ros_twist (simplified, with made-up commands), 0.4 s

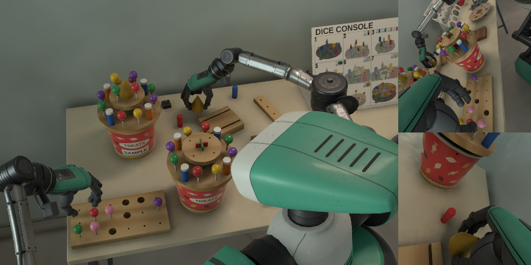R 705 -250 58, -4 6 -100, 71 70 2, 35, tips 16 22 124, 24 71 126, 6 71 126, -10 40 61, -21 40 55. L 481 295 246, 0 0 -100, 1 100 0, 32, tips 15 -23 124, 24 -71 125, 6 -71 125, -10 -40 66, -22 -39 59. Base. Camera -137 486 1126, 51 -45 -73, -66 -75 0

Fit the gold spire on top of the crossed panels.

right_twist: {linear: {x: -0.106, y: 0.121, z: 0.165}, angular: {x: 0.63, y: 0.24, z: -0.01}}
right_gripper: {position: 0.019}
right_thumb: {thumb_x: 0.001, thumb_y: 0.018, thumb_z: -0.008}
right_index: {index_x: -0.002, index_y: -0.009, index_z: -0.004}
right_middle: {middle_x: 0.000, middle_y: -0.009, middle_z: -0.004}
right_ring: {ring_x: 0.000, ring_y: 0.002, ring_z: -0.005}
right_little: {little_x: -0.001, little_y: 0.002, little_z: -0.006}
left_twist: {linear: {x: 0.000, y: 0.000, z: 0.000}, angular: {x: 0.00, y: 0.00, z: 0.00}}
left_gripper: {position: 0.032}
left_thumb: {thumb_x: 0.000, thumb_y: 0.000, thumb_z: 0.000}
left_index: {index_x: 0.000, index_y: 0.000, index_z: 0.000}
left_middle: {middle_x: 0.000, middle_y: 0.000, middle_z: 0.000}
left_ring: {ring_x: 0.000, ring_y: 0.000, ring_z: 0.000}
left_little: {little_x: 0.000, little_y: 0.000, little_z: 0.000}
cmd_vel: {linear: {x: 0.000, y: 0.000}, angular: {z: 0.000}}
